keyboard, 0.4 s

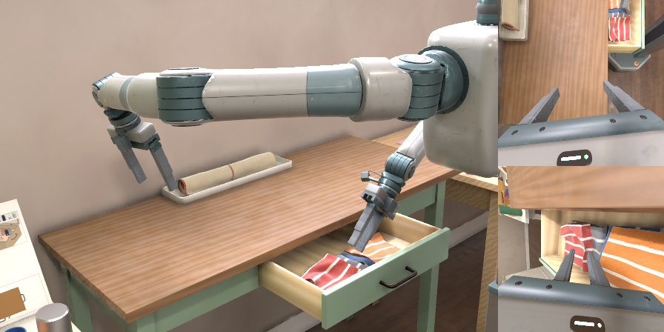R 272 794 1489, -54 72 -44, 56 70 45, 31. L -254 532 1369, 27 94 21, 75 -7 -66, 110. Base. Camera 1622, -1 34 94, 100 4 0

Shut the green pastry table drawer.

R> a6 r33 w4 i7 l9 z8
